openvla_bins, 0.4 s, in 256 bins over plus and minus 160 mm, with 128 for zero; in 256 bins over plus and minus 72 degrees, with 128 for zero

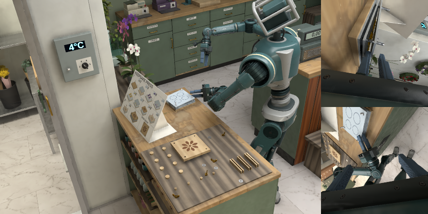R 298 -303 2217, -10 99 -1, 35 5 94, 110. L 212 -86 2177, -98 9 16, -16 -82 -55, 20. Base. Camera 2034, -9 -84 -54

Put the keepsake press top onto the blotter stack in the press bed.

128 128 128 128 128 128 255 156 113 114 140 142 118 103 128 128 128
